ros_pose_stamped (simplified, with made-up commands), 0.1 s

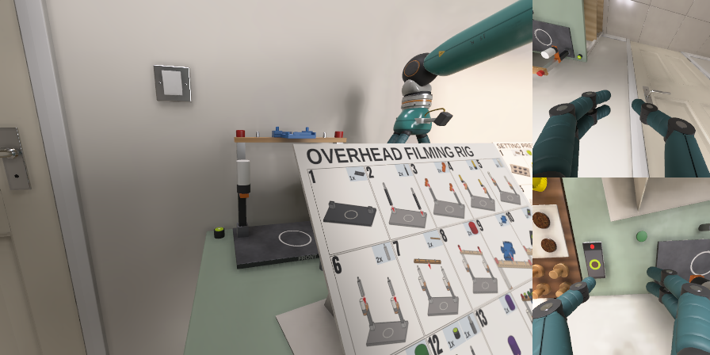R 258 -677 199, 1 2 -100, 54 84 2, 70, tips 0 -44 146, 12 43 147, -12 43 147. L 576 -2 532, 38 -18 -91, 42 91 0, 28, tips 0 23 145, 12 -22 147, -12 -22 147. Base. Head -46 11. Camera 170 -67 268, 69 -71 -18, -72 -70 0
right_pose: {position: {x: 0.2578, y: -0.6770, z: 0.1988}, orientation: {x: 0.284, y: 0.959, z: 0.010, w: 0.000}}
right_gripper: {position: 0.0698}
right_thumb: {thumb_x: 0.0000, thumb_y: -0.0443, thumb_z: 0.1458}
right_index: {index_x: 0.0115, index_y: 0.0427, index_z: 0.1468}
right_middle: {middle_x: -0.0115, middle_y: 0.0426, middle_z: 0.1467}
left_pose: {position: {x: 0.5760, y: -0.0021, z: 0.5323}, orientation: {x: 0.211, y: 0.953, z: -0.048, w: 0.211}}
left_gripper: {position: 0.0282}
left_thumb: {thumb_x: 0.0000, thumb_y: 0.0231, thumb_z: 0.1454}
left_index: {index_x: 0.0115, index_y: -0.0222, index_z: 0.1467}
left_middle: {middle_x: -0.0115, middle_y: -0.0222, middle_z: 0.1467}
base: {forward: 0.0000, left: 0.0000, turn_left: 0.000}
head: {pan: -0.800, tilt: 0.184}

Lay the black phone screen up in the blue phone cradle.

right_pose: {position: {x: 0.2382, y: -0.7032, z: 0.1468}, orientation: {x: 0.284, y: 0.959, z: -0.004, w: -0.003}}
right_gripper: {position: 0.0710}
right_thumb: {thumb_x: 0.0000, thumb_y: -0.0449, thumb_z: 0.1458}
right_index: {index_x: 0.0115, index_y: 0.0435, index_z: 0.1469}
right_middle: {middle_x: -0.0115, middle_y: 0.0433, middle_z: 0.1467}
left_pose: {position: {x: 0.5759, y: -0.0023, z: 0.5324}, orientation: {x: 0.211, y: 0.953, z: -0.048, w: 0.211}}
left_gripper: {position: 0.0279}
left_thumb: {thumb_x: 0.0000, thumb_y: 0.0227, thumb_z: 0.1454}
left_index: {index_x: 0.0115, index_y: -0.0223, index_z: 0.1466}
left_middle: {middle_x: -0.0115, middle_y: -0.0221, middle_z: 0.1466}
base: {forward: 0.0001, left: 0.0000, turn_left: 0.000}
head: {pan: -0.798, tilt: 0.185}
